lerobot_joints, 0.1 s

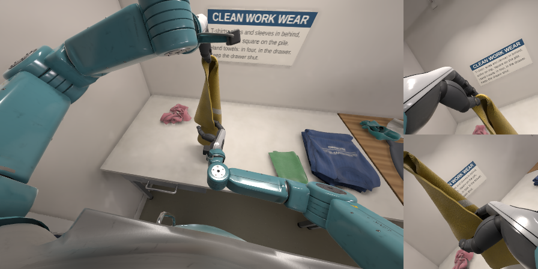R joints 44 13 -88 99 136 75 -2, 482 70 1131, 67 74 -8, 74 -67 0, 38, tips 15 21 124, 21 73 125, 4 73 125. L joints 92 29 -69 119 31 -98 90, 521 73 1382, 54 -18 -83, -84 -22 -50, 0, tips 18 -35 125, 22 -50 126, 5 -46 125. Torso joints 480. Base. Head 10 50. Camera 100 13 1532, 63 11 -77, 18 -98 0
{"right_j1.pos": 44.3, "right_j2.pos": 13.1, "right_j3.pos": -88.2, "right_j4.pos": 99.0, "right_j5.pos": 135.9, "right_j6.pos": 75.0, "right_j7.pos": -1.8, "right_grip.pos": 39, "right_thumb_x.pos": 15.1, "right_thumb_y.pos": 20.6, "right_thumb_z.pos": 124.0, "right_index_x.pos": 21.2, "right_index_y.pos": 73.4, "right_index_z.pos": 125.3, "right_middle_x.pos": 4.1, "right_middle_y.pos": 73.4, "right_middle_z.pos": 125.1, "left_j1.pos": 92.5, "left_j2.pos": 28.8, "left_j3.pos": -69.0, "left_j4.pos": 118.6, "left_j5.pos": 31.0, "left_j6.pos": -97.5, "left_j7.pos": 89.8, "left_grip.pos": 0, "left_thumb_x.pos": 17.8, "left_thumb_y.pos": -35.4, "left_thumb_z.pos": 124.5, "left_index_x.pos": 22.1, "left_index_y.pos": -50.0, "left_index_z.pos": 125.6, "left_middle_x.pos": 4.9, "left_middle_y.pos": -46.4, "left_middle_z.pos": 124.9, "t1.pos": 479.8, "forward.pos": 0.0, "left.pos": 0.0, "turn_left.pos": 0.0, "pan.pos": 10.1, "tilt.pos": 50.0}

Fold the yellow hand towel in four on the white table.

{"right_j1.pos": 44.3, "right_j2.pos": 13.1, "right_j3.pos": -88.2, "right_j4.pos": 99.0, "right_j5.pos": 135.9, "right_j6.pos": 75.0, "right_j7.pos": -1.9, "right_grip.pos": 40, "right_thumb_x.pos": 15.3, "right_thumb_y.pos": 20.3, "right_thumb_z.pos": 124.1, "right_index_x.pos": 21.2, "right_index_y.pos": 73.6, "right_index_z.pos": 125.4, "right_middle_x.pos": 4.1, "right_middle_y.pos": 72.9, "right_middle_z.pos": 125.2, "left_j1.pos": 92.5, "left_j2.pos": 28.8, "left_j3.pos": -69.0, "left_j4.pos": 118.7, "left_j5.pos": 31.0, "left_j6.pos": -97.6, "left_j7.pos": 89.9, "left_grip.pos": 0, "left_thumb_x.pos": 20.5, "left_thumb_y.pos": -72.8, "left_thumb_z.pos": 105.7, "left_index_x.pos": 17.9, "left_index_y.pos": -23.5, "left_index_z.pos": 111.4, "left_middle_x.pos": 5.3, "left_middle_y.pos": -34.3, "left_middle_z.pos": 118.0, "t1.pos": 479.8, "forward.pos": 0.0, "left.pos": 0.0, "turn_left.pos": 0.0, "pan.pos": 10.1, "tilt.pos": 50.0}
